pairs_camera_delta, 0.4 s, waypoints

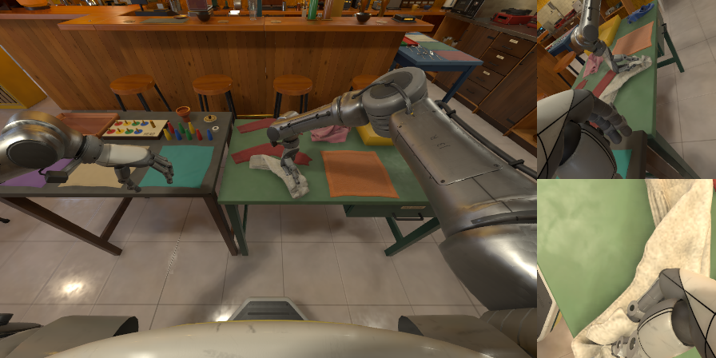R 114 8 743, 41 91 -2, -28 15 95, 0, tips 17 42 135, 28 52 135, 7 53 136, -12 51 131. L -341 14 529, 0 64 77, -87 38 -32, 69, tips 12 -8 134, 25 -94 135, 7 -93 135, -11 -94 131. Base. Head 0 50. Camera 1415, 0 -64 -77

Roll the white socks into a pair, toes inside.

R: position x=+6 y=+3 z=-12 rotation rx=+12.8 ry=-5.6 rz=+4.6 thumb thumb_x=+3 thumb_y=+26 thumb_z=-10 index index_x=-6 index_y=-12 index_z=-5 middle middle_x=-1 middle_y=-8 middle_z=-4 ring ring_x=+0 ring_y=+0 ring_z=+0 | L: position x=+0 y=+0 z=+0 grip=+1 thumb thumb_x=+0 thumb_y=+0 thumb_z=+0 index index_x=+0 index_y=+0 index_z=+0 middle middle_x=+0 middle_y=+0 middle_z=+0 ring ring_x=+0 ring_y=+0 ring_z=+0 | base forward=+0 left=+0 turn_left=+0.0
